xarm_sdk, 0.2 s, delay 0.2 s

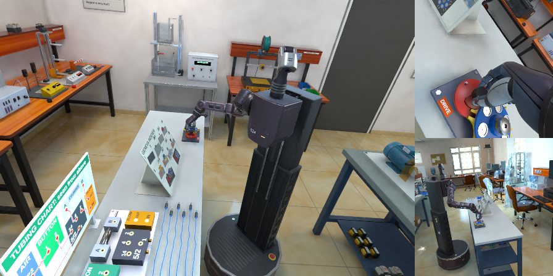R 70 -595 62, -9 5 -99, 96 -26 -10, 20, tips 14 22 107, 18 55 104, 2 55 103, -8 34 56, -18 33 50. Base. Camera 934 577 868, -57 -65 -51, -78 61 9
arm.set_servo_cartesian([70.4, -594.7, 61.8, -174.4, -1.7, 74.8])
arm.set_gripper_position(210)
arm.move_thumb(13.9, 22.4, 107.0)
arm.move_index(18.4, 55.2, 104.3)
arm.move_middle(2.3, 54.7, 103.0)
arm.move_ring(-8.3, 33.7, 55.9)
arm.move_little(-18.3, 32.9, 49.7)
base.move(0.0, 0.0, 0.0)

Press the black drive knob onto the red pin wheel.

arm.set_servo_cartesian([68.6, -595.2, 65.0, -174.4, -1.9, 74.7])
arm.set_gripper_position(48)
arm.move_thumb(14.8, 59.4, 92.6)
arm.move_index(17.2, 40.4, 99.3)
arm.move_middle(3.6, 39.0, 96.2)
arm.move_ring(-8.4, 33.7, 56.0)
arm.move_little(-18.2, 32.9, 49.6)
